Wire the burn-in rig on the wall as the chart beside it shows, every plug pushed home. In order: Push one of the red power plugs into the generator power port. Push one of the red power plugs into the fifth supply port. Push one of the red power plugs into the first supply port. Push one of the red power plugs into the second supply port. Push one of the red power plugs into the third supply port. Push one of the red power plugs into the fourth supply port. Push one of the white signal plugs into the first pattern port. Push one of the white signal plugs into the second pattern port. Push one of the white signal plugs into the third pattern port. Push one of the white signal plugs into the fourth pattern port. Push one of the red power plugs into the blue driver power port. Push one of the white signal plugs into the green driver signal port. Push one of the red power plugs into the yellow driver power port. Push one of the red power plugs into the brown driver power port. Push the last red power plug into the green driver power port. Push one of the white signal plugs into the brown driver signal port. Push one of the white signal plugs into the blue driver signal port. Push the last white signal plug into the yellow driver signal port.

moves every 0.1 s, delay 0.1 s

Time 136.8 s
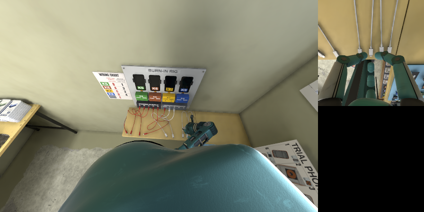C557 R558700317500600501582500443023t500481653i517510652m483510652e520641266 E470557

R500495504494500501500
hold
hold
hold
R500511500
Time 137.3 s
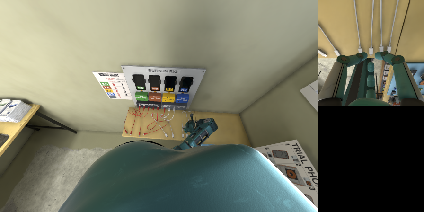C557 R558699318499600495582498443023t500481653i517510652m483510652e522639269 E470557

R501522501500501499500
R501521502
R500515501
R500509500
R500505499
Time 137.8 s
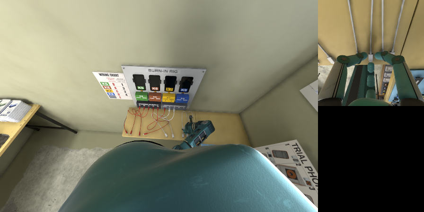C557 R559708318500600495581497442023t500481653i517510652m483510652e523639270 E470557

R500503499
R499504498
hold
hold
hold
